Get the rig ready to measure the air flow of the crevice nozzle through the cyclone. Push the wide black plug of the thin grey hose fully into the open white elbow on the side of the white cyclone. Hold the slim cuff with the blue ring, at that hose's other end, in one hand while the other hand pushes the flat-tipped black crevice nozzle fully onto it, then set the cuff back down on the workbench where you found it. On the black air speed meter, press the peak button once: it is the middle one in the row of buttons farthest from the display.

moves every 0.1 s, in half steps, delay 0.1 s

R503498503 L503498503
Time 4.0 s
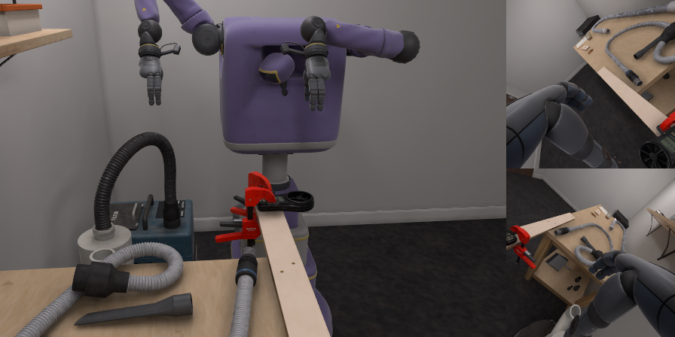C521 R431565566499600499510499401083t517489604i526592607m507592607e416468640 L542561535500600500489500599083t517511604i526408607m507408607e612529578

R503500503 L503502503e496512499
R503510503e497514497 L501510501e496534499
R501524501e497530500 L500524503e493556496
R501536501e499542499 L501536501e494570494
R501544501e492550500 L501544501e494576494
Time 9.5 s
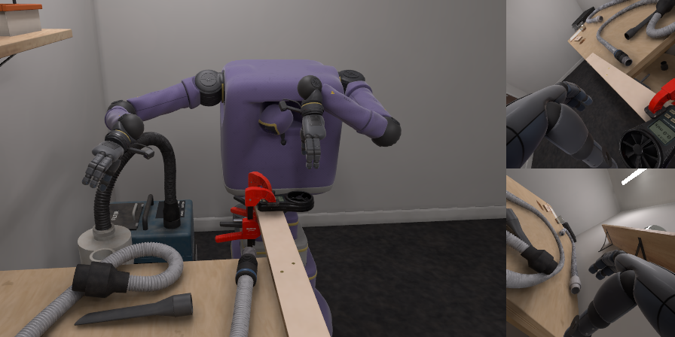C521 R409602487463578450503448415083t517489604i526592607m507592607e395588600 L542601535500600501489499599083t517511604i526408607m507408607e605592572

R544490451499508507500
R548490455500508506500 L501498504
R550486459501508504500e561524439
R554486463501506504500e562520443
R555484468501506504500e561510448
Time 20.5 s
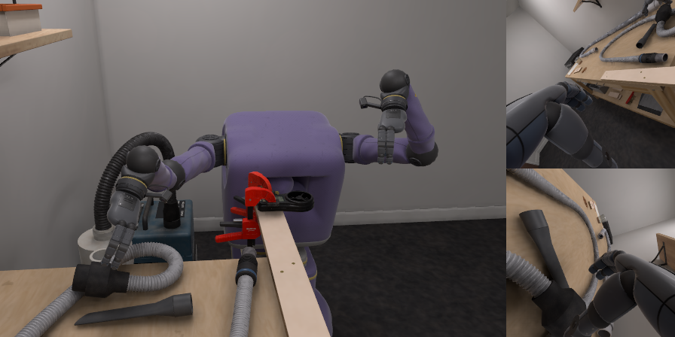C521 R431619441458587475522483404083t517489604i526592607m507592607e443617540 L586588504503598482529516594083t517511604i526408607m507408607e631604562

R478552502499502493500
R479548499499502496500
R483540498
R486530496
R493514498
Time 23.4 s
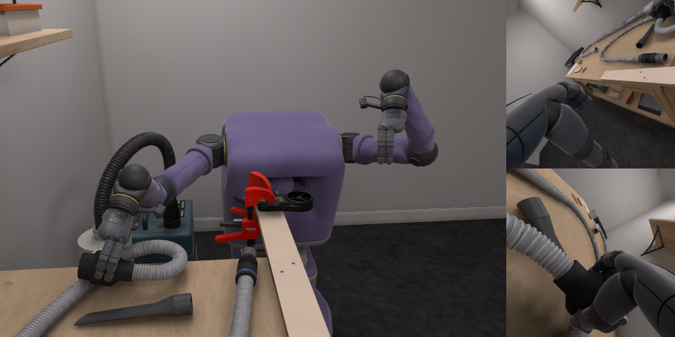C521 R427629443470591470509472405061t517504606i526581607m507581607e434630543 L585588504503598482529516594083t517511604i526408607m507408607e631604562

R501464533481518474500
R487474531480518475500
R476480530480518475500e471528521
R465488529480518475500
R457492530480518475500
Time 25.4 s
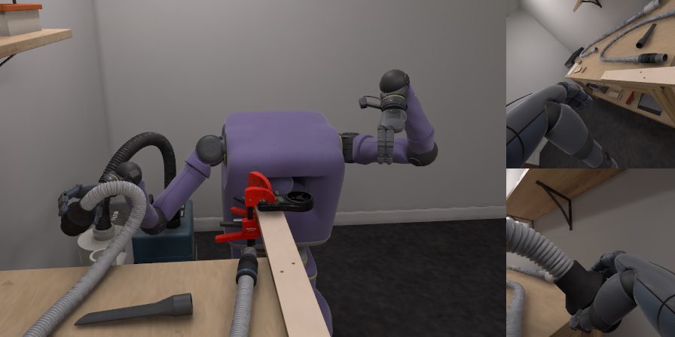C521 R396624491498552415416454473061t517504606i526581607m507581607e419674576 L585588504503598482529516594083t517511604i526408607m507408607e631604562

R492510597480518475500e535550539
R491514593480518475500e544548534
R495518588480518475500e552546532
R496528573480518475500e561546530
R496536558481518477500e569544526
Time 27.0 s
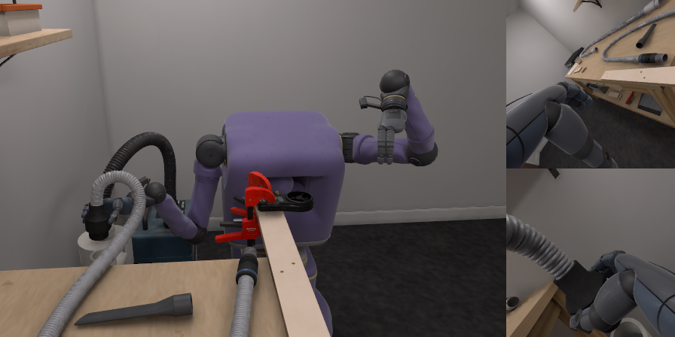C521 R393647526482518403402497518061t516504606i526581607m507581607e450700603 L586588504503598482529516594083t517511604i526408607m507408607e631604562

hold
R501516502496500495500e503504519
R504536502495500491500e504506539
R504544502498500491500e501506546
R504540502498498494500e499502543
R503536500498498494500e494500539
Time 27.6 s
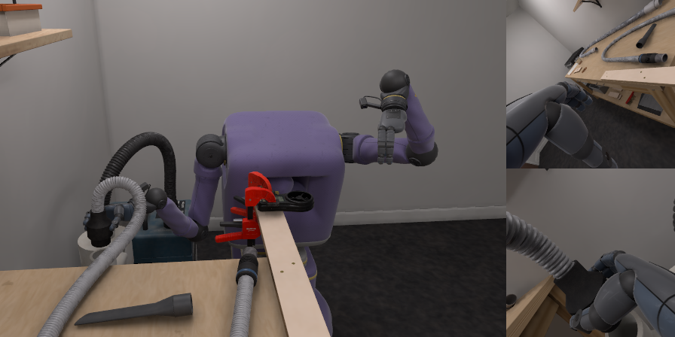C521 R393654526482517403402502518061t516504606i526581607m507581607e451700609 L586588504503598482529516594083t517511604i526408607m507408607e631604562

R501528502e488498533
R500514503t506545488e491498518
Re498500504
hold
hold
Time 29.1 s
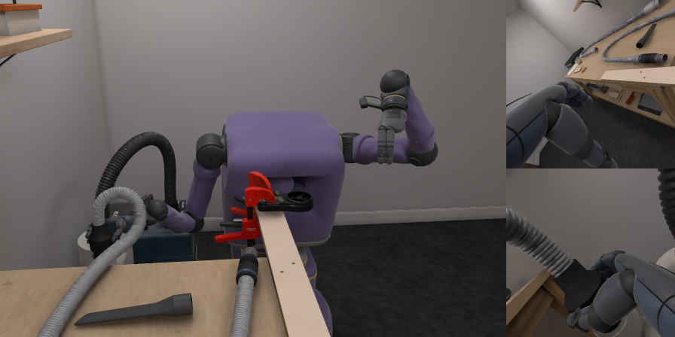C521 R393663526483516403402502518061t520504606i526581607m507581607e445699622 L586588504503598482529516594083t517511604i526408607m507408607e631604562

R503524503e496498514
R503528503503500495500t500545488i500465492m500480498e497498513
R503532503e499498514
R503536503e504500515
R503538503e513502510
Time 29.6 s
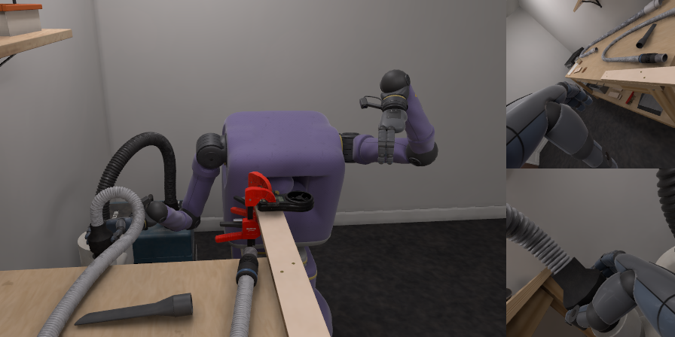C521 R393664526483515403402501517061t525505606i526582607m507582607e441697625 L586588504503598482529516594083t517511604i526408607m507408607e631604562

R501496502502500499500
R501494502
hold
Rt501544488
hold
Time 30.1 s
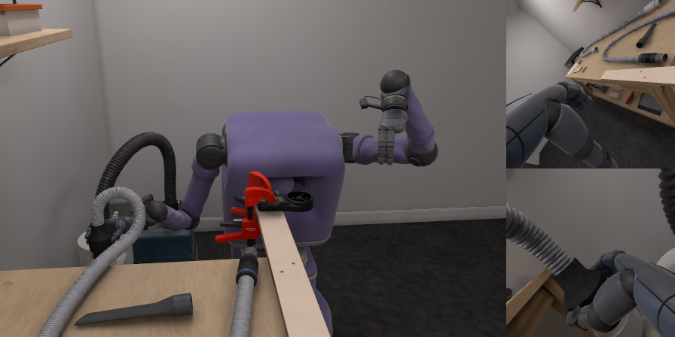C521 R393663525483516403401501517061t522505606i526582607m507582607e441697625 L586588504503598482529516594083t517511604i526408607m507408607e631604562

L500498503
R500500503500500500500
R500496503500500503500
R501494504498500504500t502544488
R499496506498500504500
R501496504498500504500
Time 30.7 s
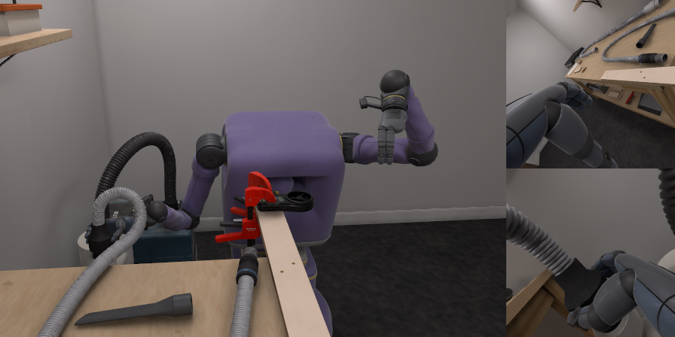C521 R393663525483515403401500517061t521505606i526582607m507582607e441697625 L586588504503598482529516594083t517511604i526408607m507408607e631604562

R501496504t505544488m499479498
hold
hold
hold
hold
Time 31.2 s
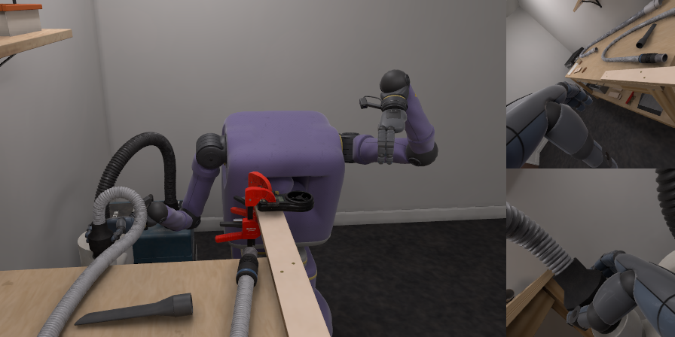C521 R393663526483514403402498517061t522505606i526582607m507582607e442697626 L586588504503598482529516594083t517511604i526408607m507408607e631604562

R501500502501500502500t505544488m499480498
R501506502
R501508502503500500500
R500508503
R500508503
R501510502t504544488m499480498
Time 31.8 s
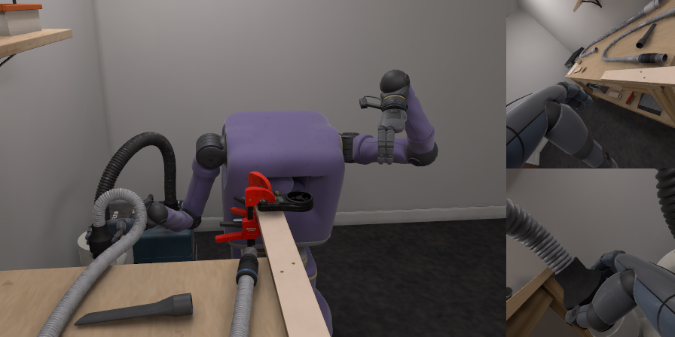C521 R393665526482516403402497517061t524505606i526582607m507582607e442697627 L586588504503598482529516594083t517511604i526408607m507408607e631604562

R501510502m499480498
R501508502m499480498
R503508503t504544488m499480498e498500504
R503508503i499465492m499480498e492496506
R501510502m499479498e491496508
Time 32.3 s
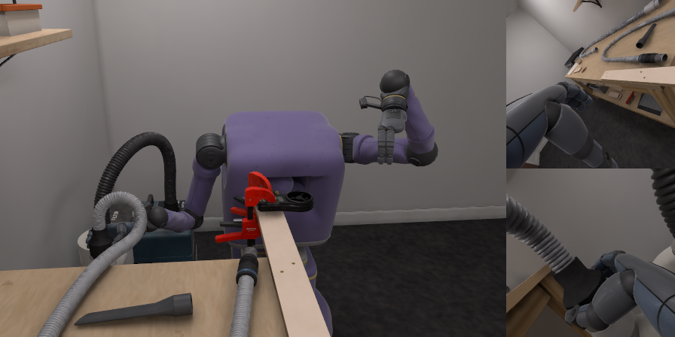C521 R393668526482516403402497518061t525505606i526582607m507582607e444698628 L586588504503598482529516594083t517511604i526408607m507408607e631604562

R501510502m499479498e491496508
R504510502m499479498e497498505
R503512503m499479498e504500505
R503516503i499464492m499479498e507502502
R503520503m499479498e510504502
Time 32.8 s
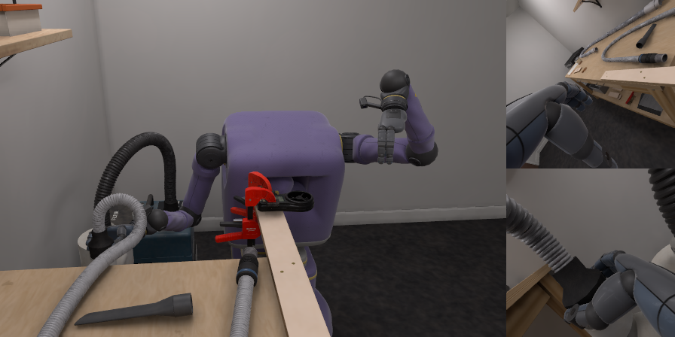C521 R393670526482515403402496517061t527505606i526582607m507582607e442697630 L586588504503598482529516594083t517511604i526408607m507408607e631604562

R504524502i499464492m499479498e513504503
R503526503t494544489e513504503
R503530503e508502506
R503536503e503500510
R503540503e500498513
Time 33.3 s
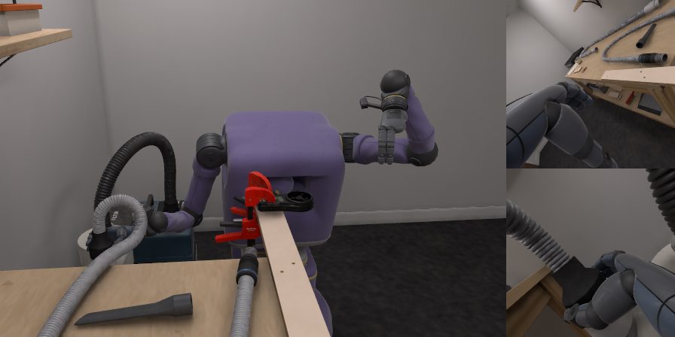C521 R393670526482514403402494517061t526506606i526582607m507582607e443697630 L586588504503598482529516594083t517511604i526408607m507408607e631604562

R498498501502500499500e503502495
R498498501502500499500e506504492
hold
hold
hold
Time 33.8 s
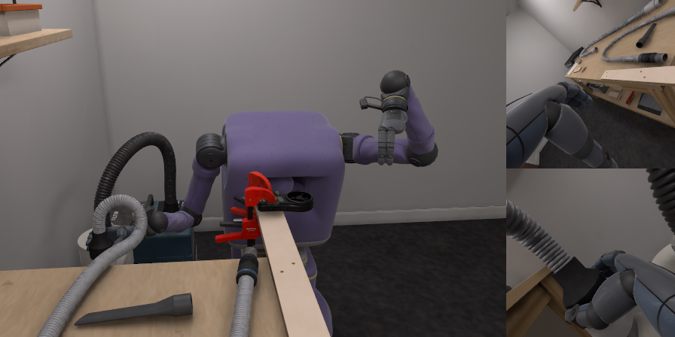C521 R393670525482513403402494517061t525506606i526582606m507582606e443697630 L586588504503598482529516594083t517511604i526408607m507408607e631604562

R498502501
R498500501
R498496501
R498494501t498544488m500479498
R498490501
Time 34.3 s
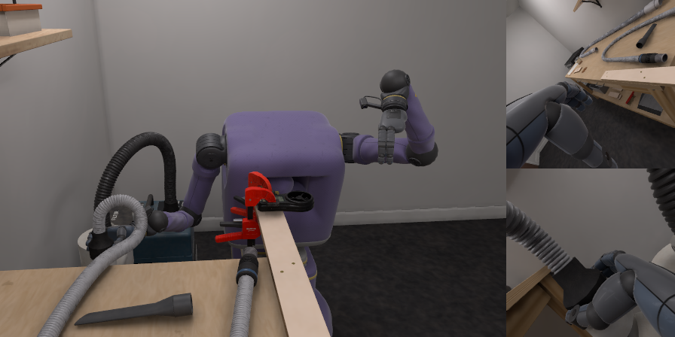C521 R393670525482514403402495518061t524506606i526582606m507582606e442697630 L586588504503598482529516594083t517511604i526408607m507408607e631604562

R498486501
R500484503
R500480503t501544488
R500476503
R501496502500500500500
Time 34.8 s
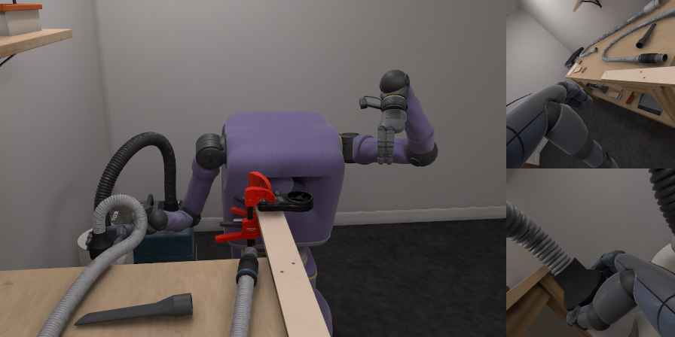C521 R393669525482515403402496518061t522505606i526582606m507582606e442697629 L585588504503598482529516594083t517511604i526408607m507408607e631604562

R501496502498500504500
hold
R501494502498498504500t503545488i500465493
hold
hold
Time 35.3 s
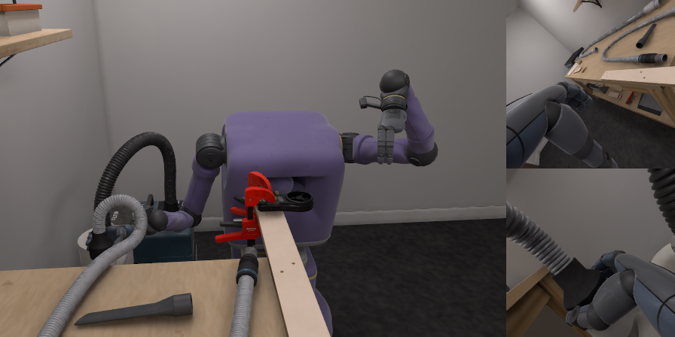C521 R393670525482514403402496518061t523505606i526582606m507582606e442697629 L585588504503598482529516594083t517511604i526408607m507408607e631604562

R501496502500500500500
hold
hold
Rt504545488m499480499
R501496502500500500500
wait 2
Rm499480498
hold
Rt503526497i499480498m499489500
Rt500502500i500498500m500499500
Rt500498500i500502500m500502500
Rt500496499i500504500m500504500
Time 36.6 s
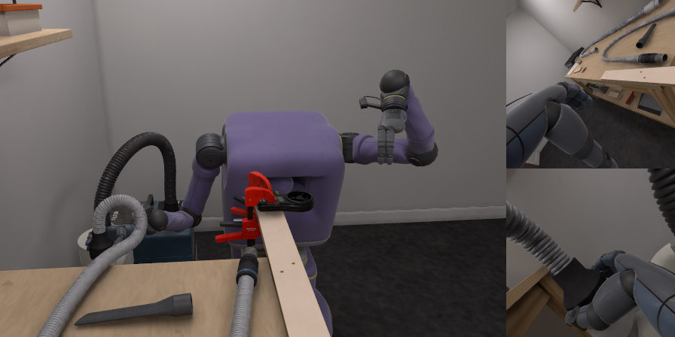C521 R393670525482515403402497518064t523504606i526583606m507583606e442697629 L586588504503598482529516594083t517511604i526408607m507408607e631604562

Rt499489499i500509500m500509500
Rt496480496i500509500
Rt495486498
Rt496494499i500502500
Rt497501500
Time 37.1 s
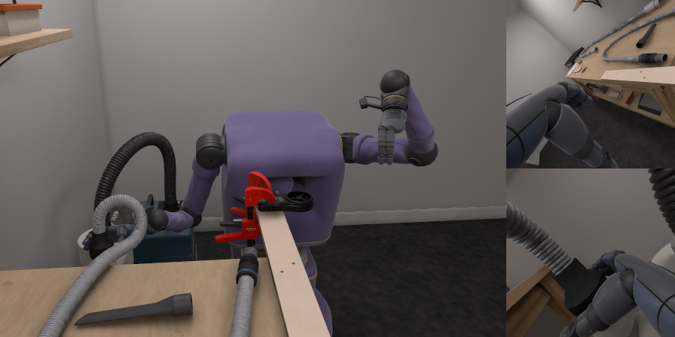C521 R393669525482515403402496518083t520486603i526592606m507592606e442697629 L586588504503598482529516594083t517511604i526408607m507408607e631604562

hold
Rt499502500
hold
R503490513498500504500
R507476536498498507500
R516460554496500508500e501488546
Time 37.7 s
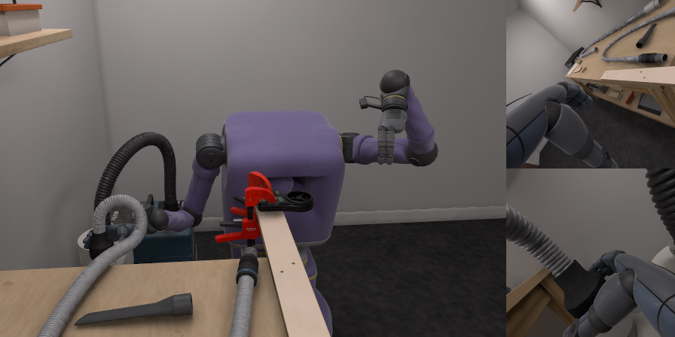C521 R393668527482514403402495518083t517489604i526593606m507593606e443697630 L586588504503598482529516594083t517511604i526408607m507408607e631604562

R533450556494502515500e499484552
R547450544491502523500e497484547
R555456522486502527500e503492526
R556462505484502531500e507500505
R557466500486502533500e503502497
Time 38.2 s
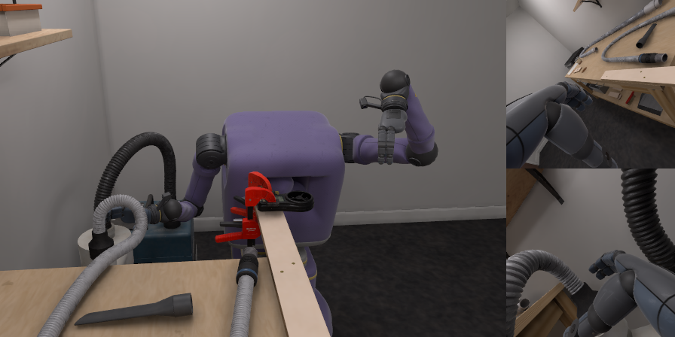C521 R405656537479502402405477520083t517489604i526593606m507593606e443693642 L586588504503598482529516594083t517511604i526408607m507408607e631604562

R557466500486502533500e491498495
R557466500484502534500e495502491
R555466501484502534500e508508485
R555466501486502533500e510510481
R555466501486502533500e503508479
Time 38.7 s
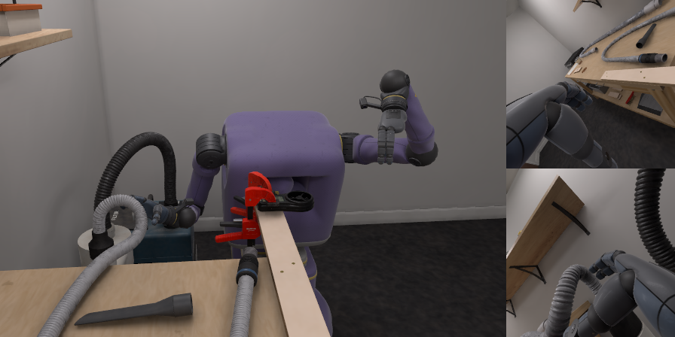C521 R420647537480482404417452527083t517489604i526593606m507593606e444694641 L586588504503598482529516594083t517511604i526408607m507408607e631604562

R555466501484504534500e494506477
R554464496486502533500
R556462490488502533500
R559456477497500534500
R555448457508500532500
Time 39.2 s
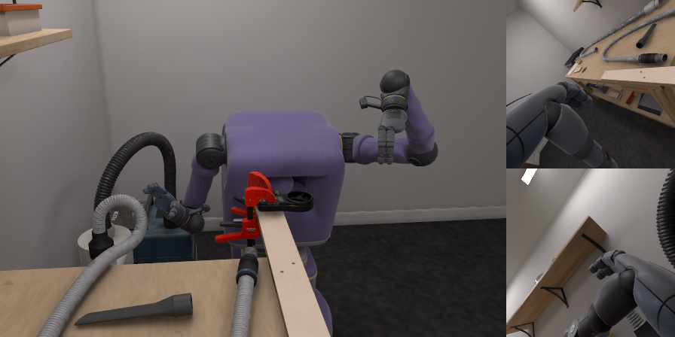C521 R436637534486465407436432535083t517489604i526593606m507593606e442695635 L586588504503598482529516594083t517511604i526408607m507408607e631604562

R548446442519500526500
R538450440525500521500
R531454440527498517500e515510415
R528456440526498515500e480494407
R530456439524498514500e454478401
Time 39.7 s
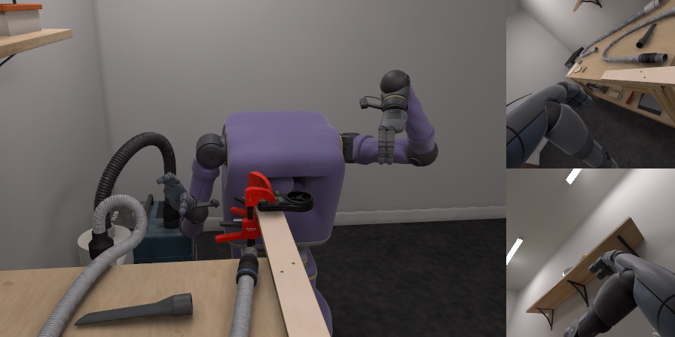C521 R448624518493482402452414519083t517489604i526593606m507593606e445699615 L586588504503598482529516594083t517511604i526408607m507408607e631604562

R532458435528498515500e440460391
R532458426533498517500e438444382
R534460419534498516500e450432380
R532460416534498516500e467426385
R529464413534496516500e483424395
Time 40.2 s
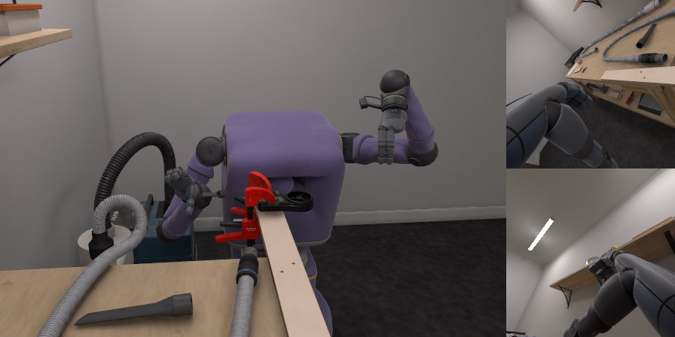C521 R457614497495510401465407493083t517489604i526593606m507593606e431687584 L586588504503598482529516594083t517511604i526408607m507408607e631604562

R528470409533496514500e496424404
R527472407534496513500
R527472407534496513500
R527472407533494512500
R527472407533494512500
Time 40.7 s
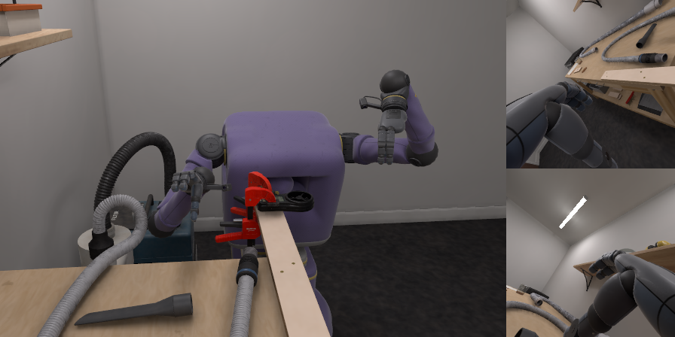C521 R465607471495540409478410462083t517489604i526593606m507593606e431666558 L586588504503598482529516594083t517511604i526408607m507408607e631604562

R527474407533496512500
R527478407533496512500
R525490414533494512500
R518506425533496512500
R513526440533496512500
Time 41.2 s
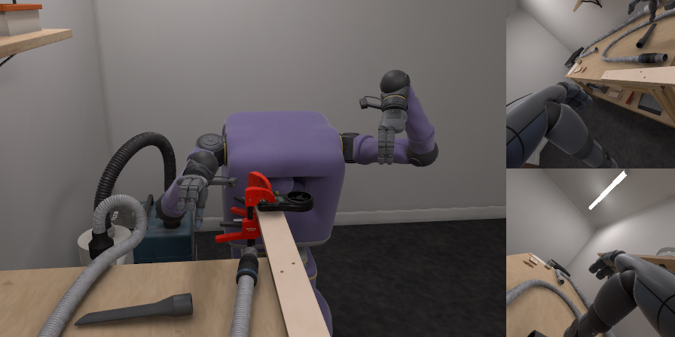C521 R471604446493567426491425434083t517489604i526593606m507593606e442643542 L586588504503598482529516594083t517511604i526408607m507408607e631604562

R507544452533496512500
R502556462532498510500
R498560470528498508500
R499556477525498508500
R497548481522498508500
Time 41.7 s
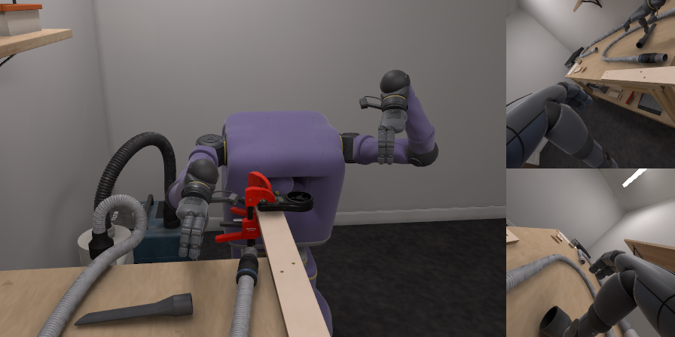C521 R471618435487585448499448415083t517489604i526593606m507593606e451632537 L586588504503598482529516594083t517511604i526408607m507408607e631604562

R498538486518498506500
R499530490514500504500
R499518496508500501500
hold
R498498504500500500500
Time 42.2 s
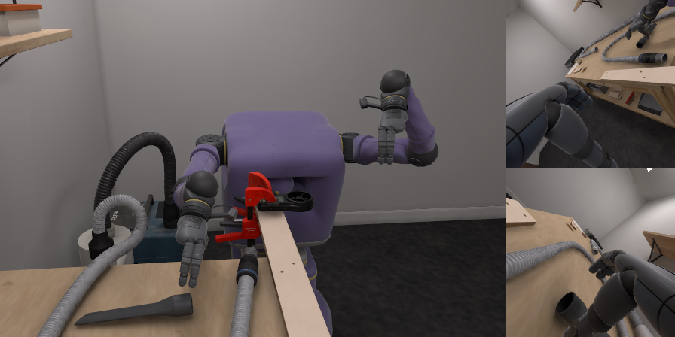C521 R471628432485591460502460408083t517489604i526593606m507593606e457627536 L586588504503598482529516594083t517511604i526408607m507408607e631604562

hold
hold
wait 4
R493518498500496497500t499512502i500489500m500489500
R485538492502492496500i500487500m500487500
R485544489502492496500i500488500m500488500
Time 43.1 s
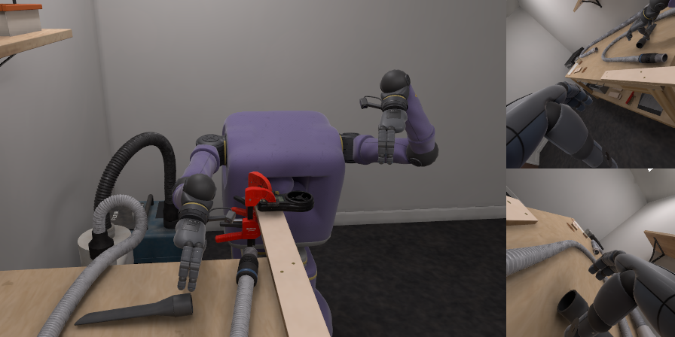C521 R470630431487591460503460408078t517494605i526588607m507588607e456628536 L586588504503598482529516594083t517511604i526408607m507408607e631604562

R490536491t500507501i500490500m500490500
R495528494499498498500t500505500i500495500m500495500
R497520497t500504500i500496500m500496500
R499510498t500503500i500498500m500498500
Rt500508500i500493499m500496499
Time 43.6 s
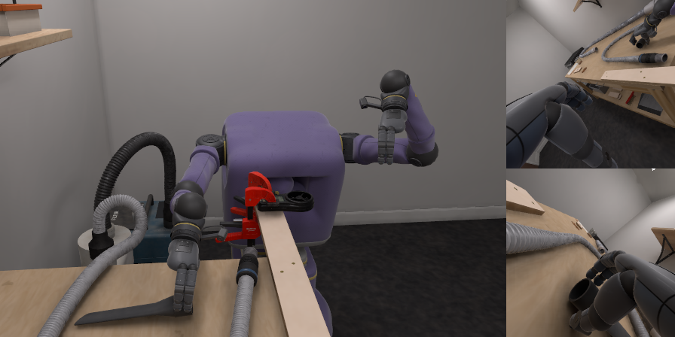C521 R468640428489591460505461408056t517504606i526576607m507576607e456631537 L586588504503598482529516594083t517511604i526408607m507408607e631604562

Rt500501500i500499500m500499500
Rt500510500i500493500m500496500
Rt500503500m500495501
Rt500503500i500495500m500495500
Rt500503500i500495500m500495500
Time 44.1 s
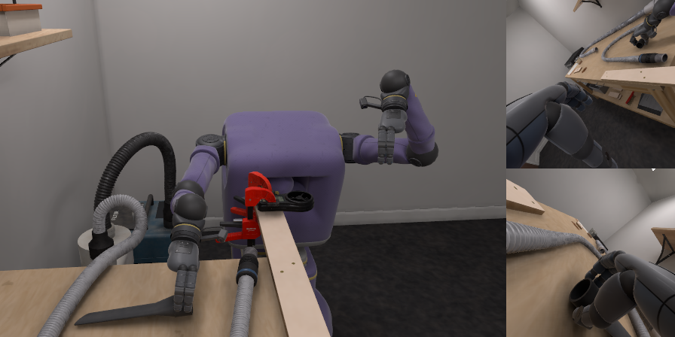C521 R468640428489591460506460408042t517512606i526569607m507569607e456631537 L586588504503598482529516594083t517511604i526408607m507408607e631604562

Ri500495500m500495500
R499498506t500504500i500495500m500499500
Rt500507499i500495499m500498499
Rt502525494i500484495m500492498
Rt504539486i500473490m500485496
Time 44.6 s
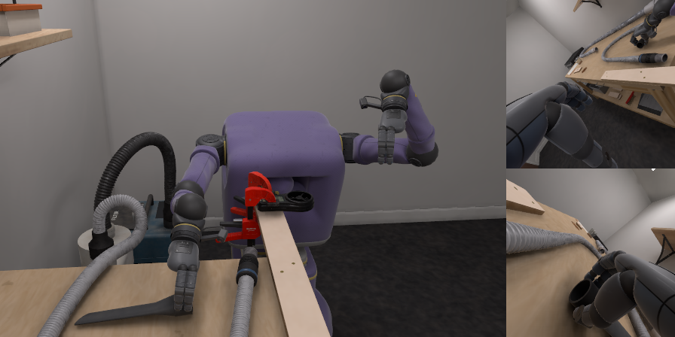C521 R468640428489591460506460408038t517513606i526566607m507566607e456631537 L586588504503598482529516594083t517511604i526408607m507408607e631604562

Rt505542482i500470487m500483495
Rt505543481i500468486m500481494
hold
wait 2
R502468514500496497500 L497500497502504509500t500495501i500506500m500506500
R506440526501492492500 L492502491503510519500t500489501i500512500m500512500
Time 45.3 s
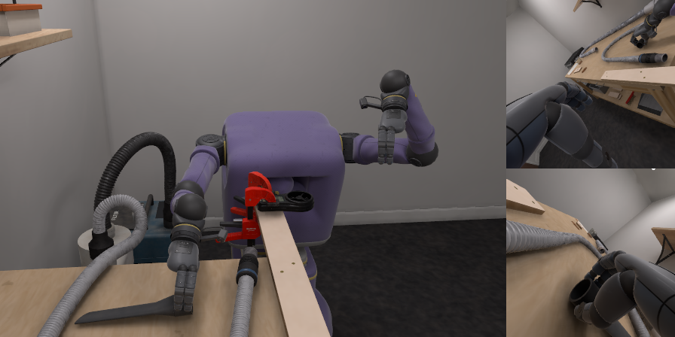C521 R468640428489591460505461408035t517516606i526566606m507566606e456631537 L586588504503598482529516594083t517511604i526408607m507408607e631604562

R508418535500488487500e480474501 L488506486503514526500i500512500m500512500
R508410540501486486500 L486508486506514529500t500487500i500512500m500512500
R507410549503484485500 L477506485508514532500t500495501i500503500m500501500
R506418557506482485500 L466504487508516532500t501480500i500513499m500507500
R504428570508480485500 L448504491508514532500t500493500i500504500m500502500
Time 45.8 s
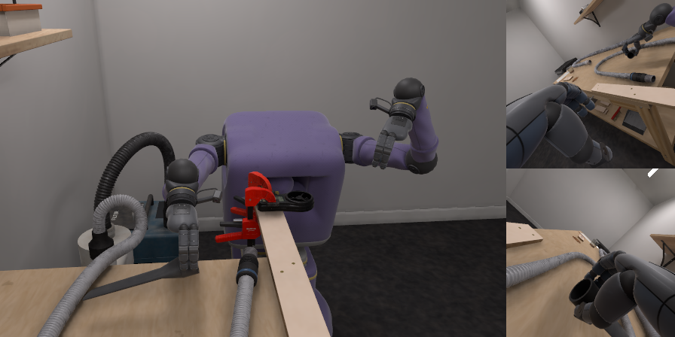C521 R470619437505592461511461409035t517516606i526566606m507566606e450626537 L581590500477597488536520591059t517496606i526423607m507423607e631610560

R503440578511478485500 L436502496510514531500t501478497i500515498m500508499
R502450587514476483500 L425500500511514532500t499505499i500501500m500501500
R503456591517474483500 L419498502513514531500
R505460590517474483500 L419498502513514531500
R509458589516474482500 L423496501514514533500i500498500m500498500
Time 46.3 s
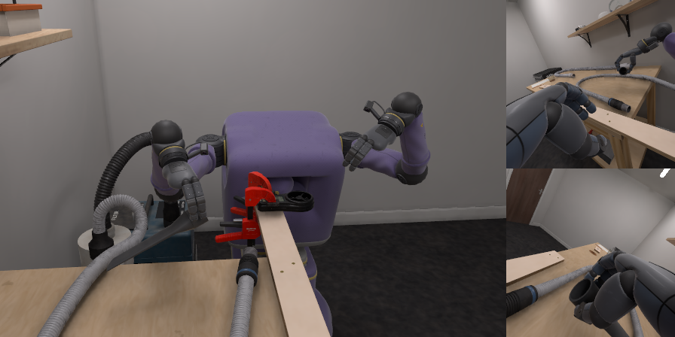C521 R472603458526593475526468409035t517516606i526566606m507566606e442624539 L562591498449586503542522588042t517487605i526429606m507429606e621617555

R518456581516476482500 L437494503516512531500
R529452572515478480500 L451488504514512530500
R545448567514480476500 L467484504514514530500
R553448560512482474500 L480480504516514531500
R558448554514482473500 L488480505517512530500
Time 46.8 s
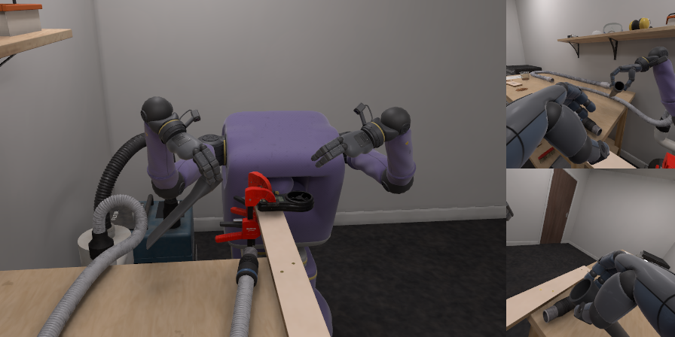C521 R479591480547588495540473412035t517516606i526566606m507566606e442622539 L546588499428565522547523586050t516492605i526427606m507427606e611622551

R561446551513482471500e520486493 L494478505516512528500
R563444551511482473500e517486496 L497476505516512528500
R562446550511484473500e525490495 L494478505517512530500
R562446550513484471500 L494478505517514530500
R562446550513482471500 L492478506516514528500
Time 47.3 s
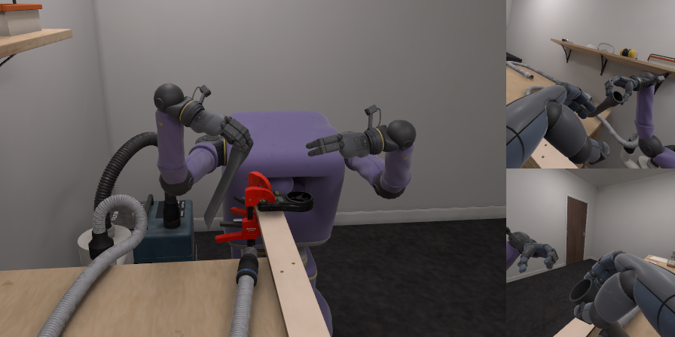C521 R496576494568572514547472416035t517516606i526566606m507566606e449619538 L543582500416537540550523583050t516492605i526427606m507427606e605626550

R563446551511482473500 L494478505516512528500
R561446551511484473500e537500495 L494478505516512528500
R557452546510484474500e519500497 L492478506516512526500
R551456543509486477500e507498499 L492480506515512524500
R545462538509488480500t503542481m500481494e507498499 L495482507512510521500
